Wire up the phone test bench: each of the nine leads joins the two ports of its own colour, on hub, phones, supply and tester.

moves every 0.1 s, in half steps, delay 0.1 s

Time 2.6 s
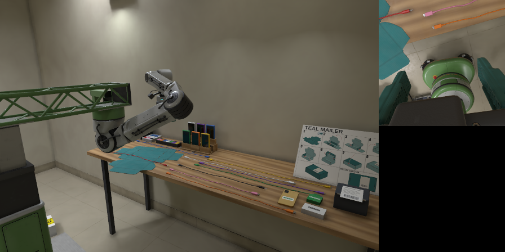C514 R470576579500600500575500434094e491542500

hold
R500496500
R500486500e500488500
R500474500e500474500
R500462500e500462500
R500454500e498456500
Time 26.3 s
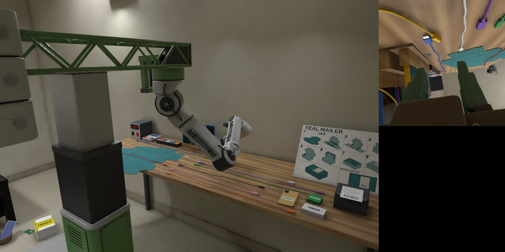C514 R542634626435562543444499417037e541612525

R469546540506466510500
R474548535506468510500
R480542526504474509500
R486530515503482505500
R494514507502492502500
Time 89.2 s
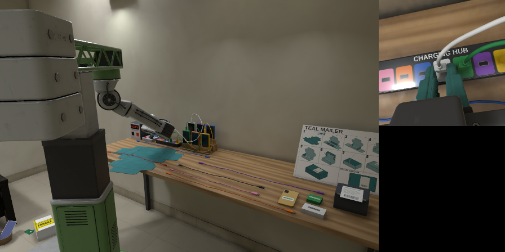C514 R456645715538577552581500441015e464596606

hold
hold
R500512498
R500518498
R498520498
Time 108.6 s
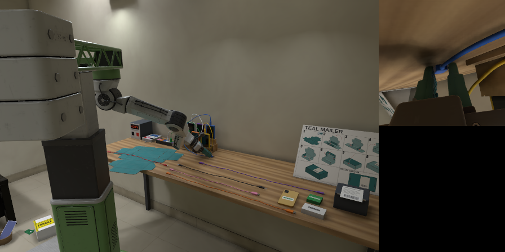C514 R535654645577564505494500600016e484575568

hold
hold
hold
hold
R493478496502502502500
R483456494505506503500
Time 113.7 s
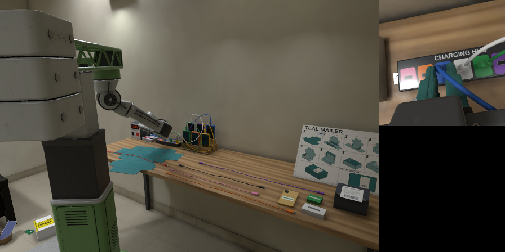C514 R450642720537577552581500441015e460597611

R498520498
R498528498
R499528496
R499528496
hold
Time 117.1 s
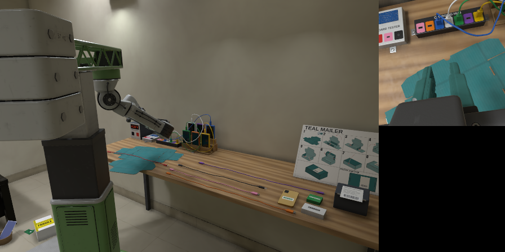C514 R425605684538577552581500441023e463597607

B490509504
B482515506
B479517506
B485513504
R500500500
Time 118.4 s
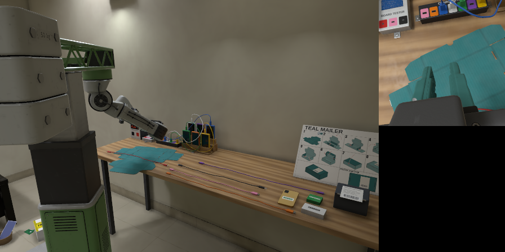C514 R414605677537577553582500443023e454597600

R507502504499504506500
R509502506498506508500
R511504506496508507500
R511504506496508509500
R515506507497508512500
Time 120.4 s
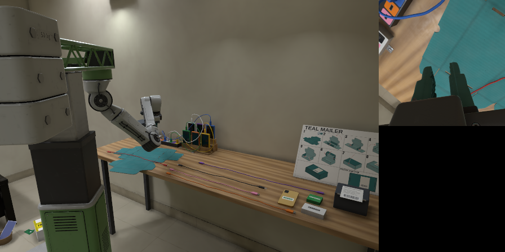C514 R437617681482594531528534410023e443611593

R559518482503530542500e479522483
R579518476505536534500e481522484
R603518467503544523500e483518484
R638520450502554511500e487514485
R665520430497562495500e491510486
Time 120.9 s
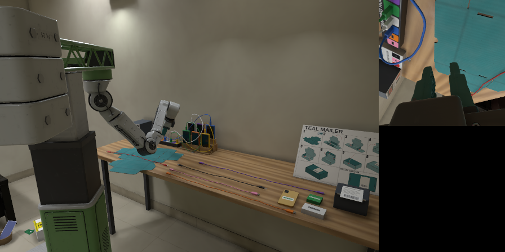C514 R456622676463583542487540409023e438617589

R672518409489564483500e496506491
R662512394484562478500e497502493
R647506383481560475500e499502496
R633498371479558475500e501500496
R619492360477554474500e502498498
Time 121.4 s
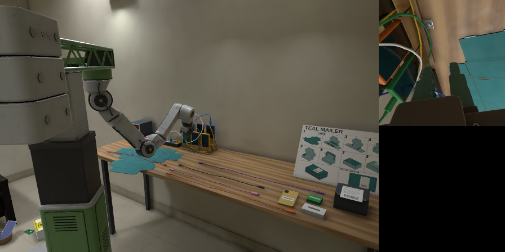C514 R499627652499589546444538426023e437618586

R608482352475552474500e506496501
R596472345473550474500e509494506
R583458344471546473500e514488511
R572442348471540475500e518480518
R562426358469530475500e526470530
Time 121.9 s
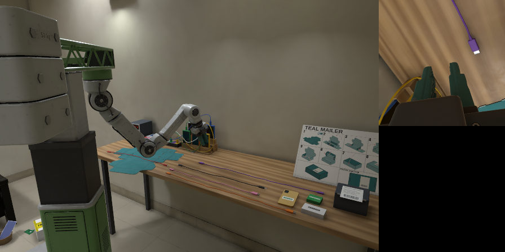C514 R526622613535592518423539450023e439617587

R553412372468518477500e529462543
R541408396468508479500e529454554
R529412416469500485500e527446561
R515424434469492493500e522442566
R502440445469488501500e518440569
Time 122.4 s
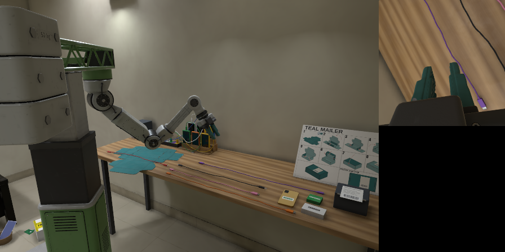C514 R539602581552585489423541450023e446606598

R490460451472488508500e512438568
R479478454476490515500e509438563
R469498454483492523500e508436555
R460516456489494530500e511438545
R454532457497498534500e513440534
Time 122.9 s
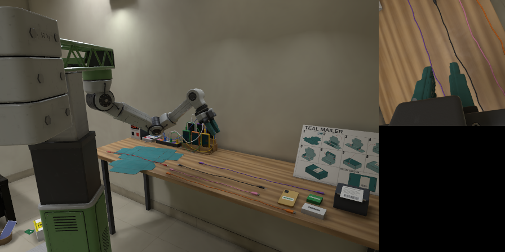C514 R536594568545586476426521436023e449591614

R448546458504502538500e520440523
R443554463512506539500e524442513
R439556472518510541500e528444504
R438554482520510539500e529446496
R440552493524508538500e528448492
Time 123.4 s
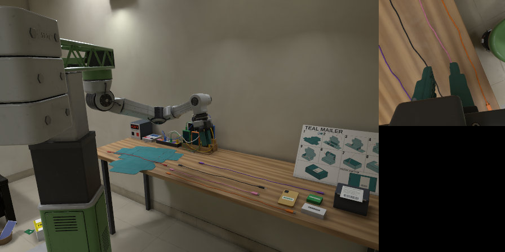C514 R522607557513597482421499439023e455575619

R441548506527506537500e529448488
R443540516527506535500e525450489
R449532526528502531500e523450489
R454526533527498528500e521456486
R457518538527496528500e519458486
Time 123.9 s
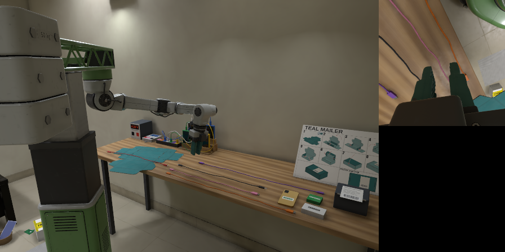C514 R506619559480598505420487441023e462562617

R462512543527496526500e518460485
R468506544526494522500e518456485
R472500545527492518500e513460488
R476494544525490518500e511464488
R478492542523490515500e508464490
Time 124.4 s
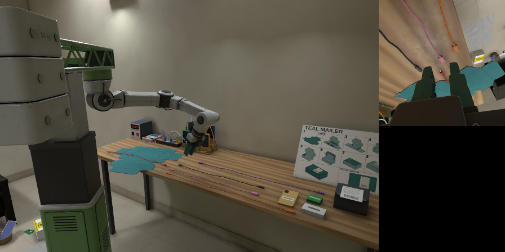C514 R497622571459587526427486433023e466551613

R483490541522490513500e508468490
R486488538520490513500e509468488
R488484536520490511500e508472490
R488484534519492508500
R491486531515492507500
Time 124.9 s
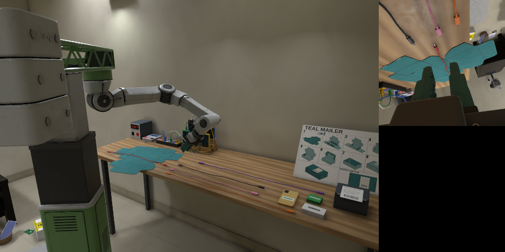C514 R492619581446575538435491424023e468542611

R492486527513492507500
R495486523513492505500
R496486520511494505500
R497488516507496504500
R497492512506496501500e508456481
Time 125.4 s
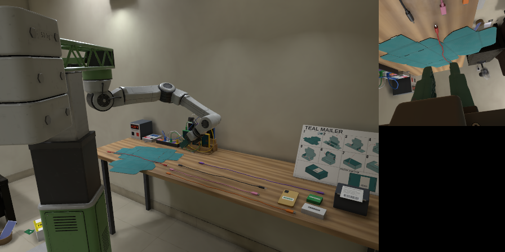C514 R490616588439567543441497419023e468541611

R498494508506496501500e511454476
R499492504e505476489
hold
R500500502
hold
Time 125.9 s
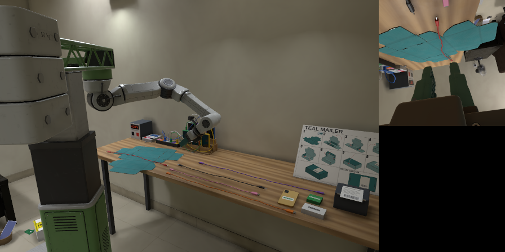C514 R490614590437564543443500418023e469535608

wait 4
R502498500
hold
hold
R498504500500500500503
R492518500
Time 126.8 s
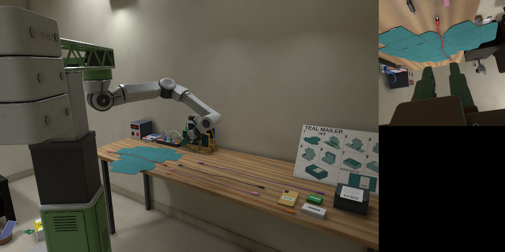C514 R490614590437564543443500418023e469535608

R484538500
R475558503
R469574503
R465582502e497544503
R463584502
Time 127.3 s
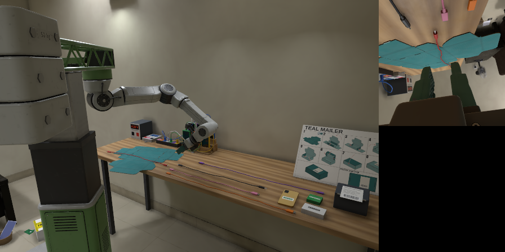C514 R484628591437564543443499418026e469543610

R466578505502500498500
R470572506
R478554505
R487536505e498520500
R495518505
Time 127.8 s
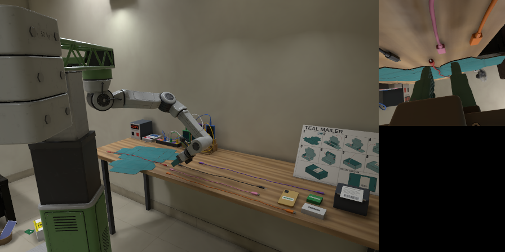C514 R476647592437564544443501418026e468555610

hold
R500498500
hold
R498502500
R489514506500502500500
R479526510500504500500
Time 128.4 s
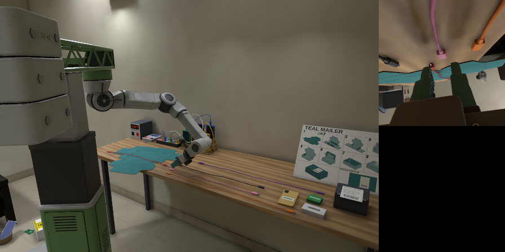C514 R476648593437564544443501418026e467556610

R480530508
R489528504
R496516501
hold
R498504500500500500474
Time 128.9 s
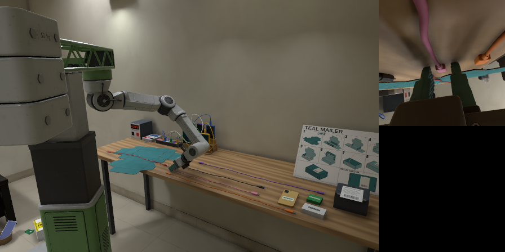C514 R472654594438564545442501419025e466560611

hold
hold
hold
hold
hold
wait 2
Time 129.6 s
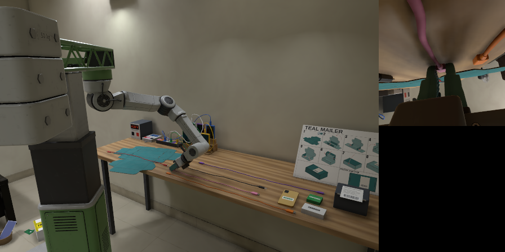C514 R472654594437564545442500419012e466560610

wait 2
R496480507501500496500
R490456516499498494500
R476438534501490486500
R462436553503482478500
R453436565504480474500
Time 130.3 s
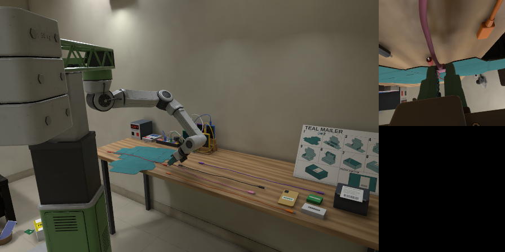C514 R469645599441568543446505416012e463553618

R450438569504480472500
R448440570506478473500
R447444574506478473500e388440580
R450450579504480472500e378444571
R449458583504480470500e377440555
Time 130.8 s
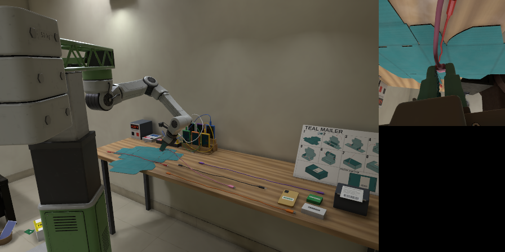C514 R455629618453581536466521408012e438533641

R449466585504478470500e376438542
R448470587504478472500e365460538
R448478589504480472500e351484533
R449486593504480470500e354486519
R449488593504480470500e362476504
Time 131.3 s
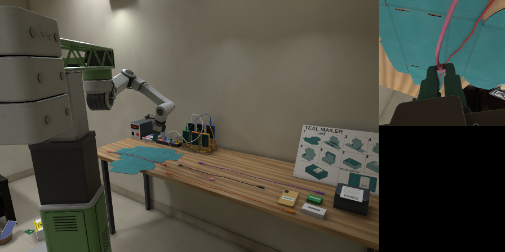C514 R441621641470590531491530405012e402521653

R449488593506480473500e372478494
R449488593506480473500e380482486
R450488596504480470500e386490479
R450488596504480470500e387500475
R450488596504480470500e396506471
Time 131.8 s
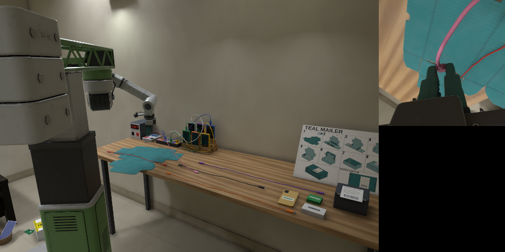C514 R427618666488594532518533407012e369517650

R450488596504480470500e406512469
R448488595504480472500e415518469
R450488596506480471500e424526471
R454490596506478471500e432532473
R462496600504478470500e447546480
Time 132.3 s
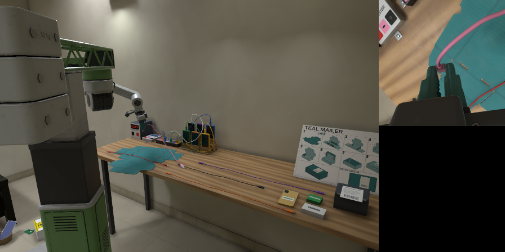C514 R414615692507593535543529415012e345521642

R471502604504478470500e465560490
R481510606507478469500e482572500
R492518609507478469500e498580508
R505524610506480471500
R516532606506480471500e533588519
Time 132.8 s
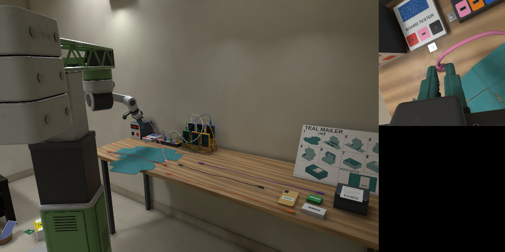C514 R408618720525587542566517427012e337537640

R518544594506480473500e543586520
R519556580506482475500e546588514
R520570558505486479500e545588508
R519578537503488484500e544582504
R516568520503492488500e535564499
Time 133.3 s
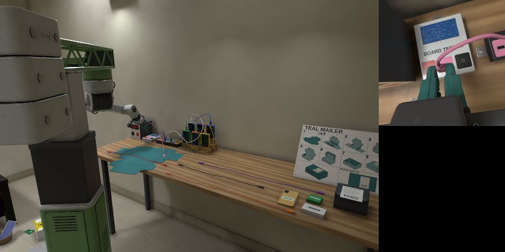C514 R411632741536579550579503439012e347561644

R512548509502496492500
R508526502
hold
hold
R502498498
hold
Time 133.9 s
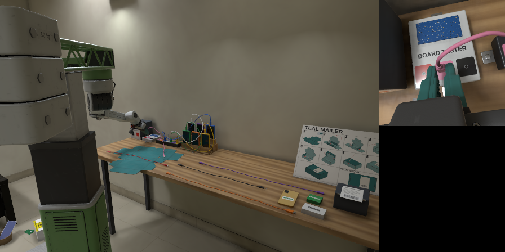C514 R413641743538576552581500441012e352571644

hold
R502498500
hold
R502498498
hold
hold
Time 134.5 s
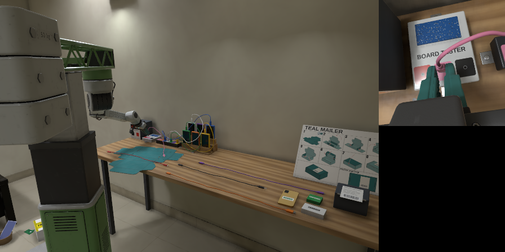C514 R413641743538576552581500441012e353571644

hold
R500508502
R500518502
R502522500
R500518498
R500518498
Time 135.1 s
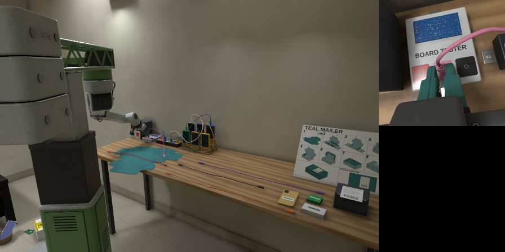C514 R413644744538576552581500441012e354573644

R500520498
R501524496
R499526496
R499520496
hold
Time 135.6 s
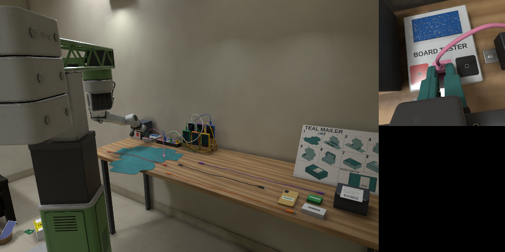C514 R413646744539575554581500441012e354576643

hold
R498510498
R498504500495500503510
R498502500495500503508
hold
hold
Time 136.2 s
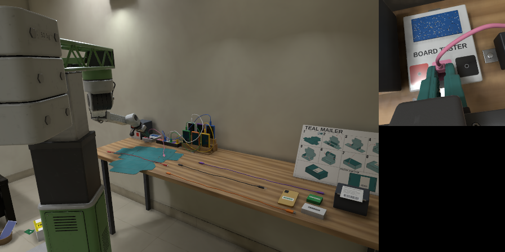C514 R413646744539576552581500441014e355576643

hold
hold
hold
hold
R491478486500498500500
R480458471496498501500e451452498
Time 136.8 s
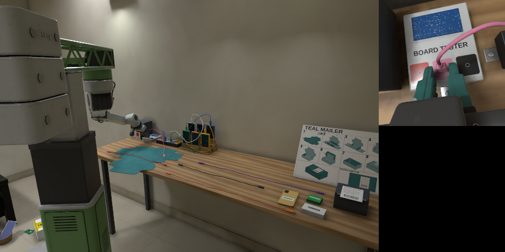C514 R413646743538577552581500441020e355575643

R466440458485494505500
R463434447472490506500
R462430440468488507500
R465434437465486509500
R474444431463486508500e483426502
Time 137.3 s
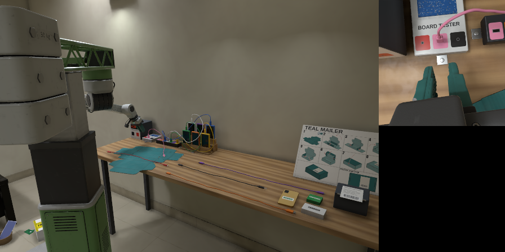C514 R404630731531587539585493448020e342558642

R484456425461486508500
R498470418463486508500
R510482410463486510500
R521492404463486510500e507470506
R528500402463486508500
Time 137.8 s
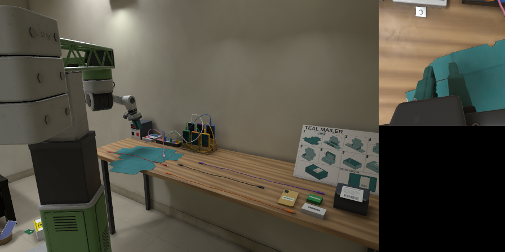C514 R403621710520597512592486464020e339543642

R536504401463488508500e518484510
R541504407463488508503
R549504415463486508500
R556508420463486508500
R565510428463486508500
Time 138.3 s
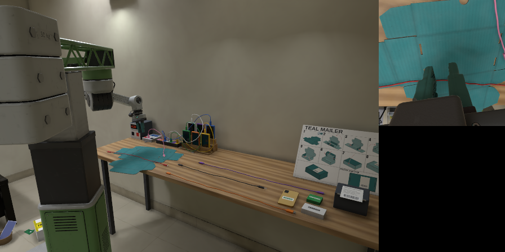C514 R414623686513598483597484481020e344540645

R569510435463486508500e562520526
R576512441463486508500e574526528
R581514448465486509500e578538525
R584516451465486509500e582544520
R583520451466486507500e581550516
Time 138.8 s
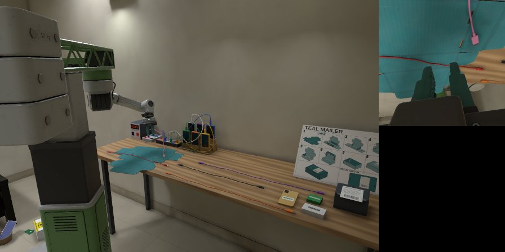C514 R434626670510588453599488498023e361547652

R578532452466486507500e576560507
R570548454466486507500e578570501
R557564457468488507500
R539574462474490507500
R522566472481492504500
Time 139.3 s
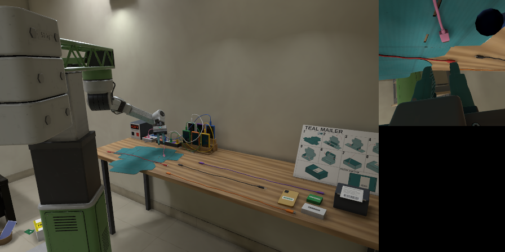C514 R452638658511570429599497513023e382564653

R512548484487494503500
R504524493
hold
hold
hold
